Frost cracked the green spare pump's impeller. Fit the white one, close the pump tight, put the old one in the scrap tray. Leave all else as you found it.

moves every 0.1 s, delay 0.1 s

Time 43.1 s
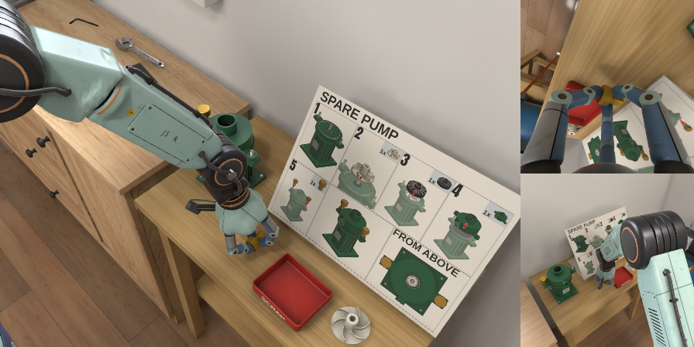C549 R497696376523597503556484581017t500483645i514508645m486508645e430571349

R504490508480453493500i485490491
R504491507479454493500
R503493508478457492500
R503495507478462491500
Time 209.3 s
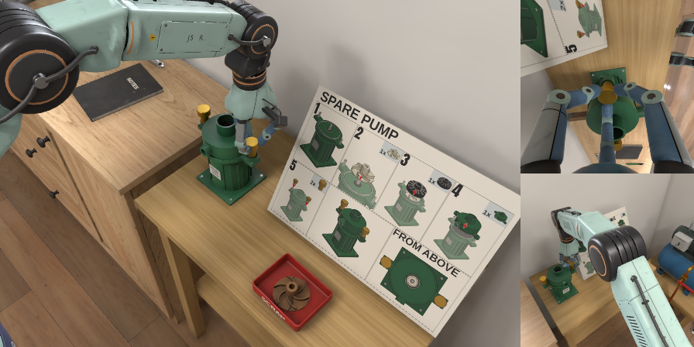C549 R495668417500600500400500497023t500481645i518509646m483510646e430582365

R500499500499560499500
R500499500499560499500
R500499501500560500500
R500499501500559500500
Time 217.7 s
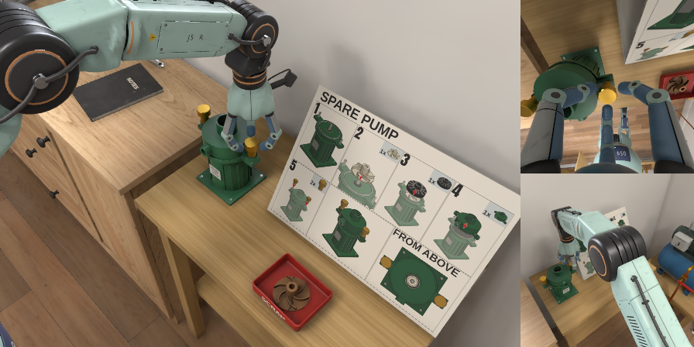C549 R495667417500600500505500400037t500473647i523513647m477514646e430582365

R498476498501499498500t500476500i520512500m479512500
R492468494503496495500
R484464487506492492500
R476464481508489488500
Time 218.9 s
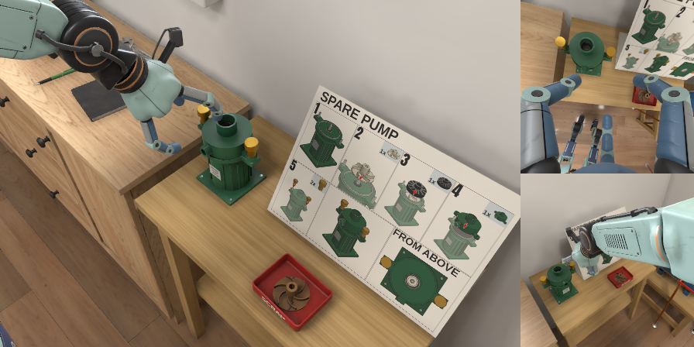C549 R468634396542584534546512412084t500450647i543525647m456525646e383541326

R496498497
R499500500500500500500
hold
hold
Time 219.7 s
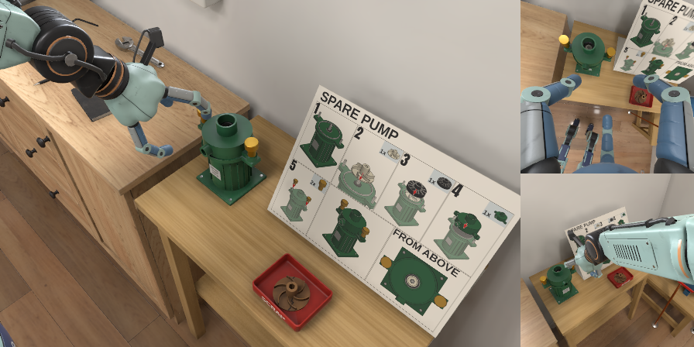C549 R466633394545582536549511413084t500450647i543525647m456525646e379540323

hold
hold
hold
hold
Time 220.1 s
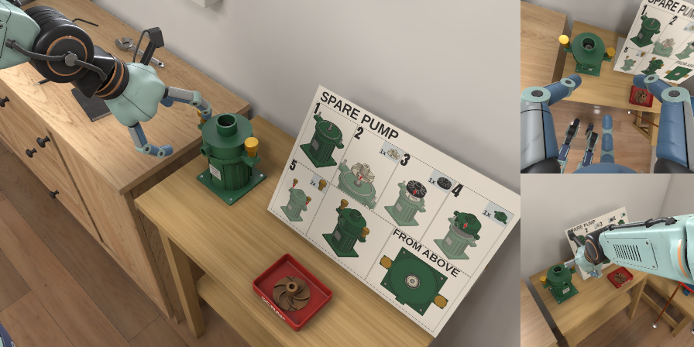C549 R466633394545582536549511413084t500450647i543525647m456525646e379540323

done
